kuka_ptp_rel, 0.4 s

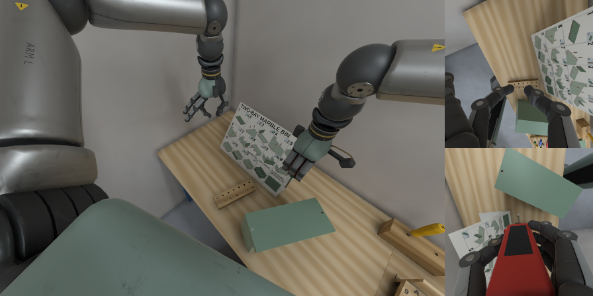R joints 120 19 -111 108 -71 24 22, 475 -59 349, -2 0 -100, -91 40 2, 35, tips 0 -26 144, 23 24 146, 0 27 146, -23 23 146. L joints 127 38 -127 94 -76 28 -87, 563 281 377, -1 0 -100, 67 -74 0, 16, tips 0 18 145, 23 -102 129, 0 -16 147, -23 -102 129. Torso joints 852. Base. Camera 126 34 774, 57 27 -77, 43 -90 0

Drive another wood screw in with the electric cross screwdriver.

R: PTP_REL {A1 9.98, A2 12.52, A3 -5.87, A4 7.95, A5 -0.62, A6 4.40, A7 -6.85}
R: GRIP(20.2)
L: PTP_REL {A1 -0.28, A2 -0.08, A3 -0.04, A4 -0.12, A5 0.19, A6 -0.13, A7 0.03}
L: GRIP(16.4)
SET_torso({t1 1.9})
